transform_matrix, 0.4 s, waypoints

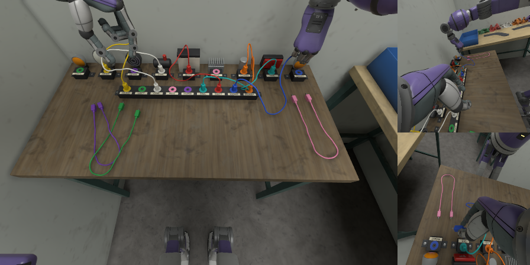R 599 -322 146, 35 -27 -90, -85 32 -43, 1, tips 15 35 124, 16 58 126, 7 45 63, -10 43 55. L 451 159 263, -23 -11 -97, -42 91 0, 15, tips 15 -26 124, 15 -68 125, 6 -43 74, -10 -40 66. Base. Head 0 62. Camera 155 0 482, 47 0 -88, 0 -100 0
right matrix: -0.401 -0.845 0.354 0.599 -0.909 0.318 -0.270 -0.322 0.116 -0.430 -0.895 0.146; gripper: 0.001; thumb: 0.015 0.035 0.124; index: 0.016 0.058 0.126; middle: 0.007 0.045 0.063; ring: -0.010 0.043 0.055
left matrix: -0.878 -0.418 -0.234 0.451 -0.404 0.908 -0.106 0.159 0.257 0.002 -0.966 0.263; gripper: 0.015; thumb: 0.015 -0.026 0.124; index: 0.015 -0.068 0.125; middle: 0.006 -0.043 0.074; ring: -0.010 -0.040 0.066
base: 0.000 0.000 0.000
head: 0.001 1.080

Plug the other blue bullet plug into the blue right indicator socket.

right matrix: -0.619 -0.685 0.385 0.612 -0.783 0.578 -0.231 -0.334 -0.064 -0.444 -0.894 0.159; gripper: 0.000; thumb: 0.019 0.055 0.117; index: 0.019 0.039 0.118
left gripper: 0.014; middle: 0.006 -0.044 0.074; ring: -0.010 -0.041 0.066
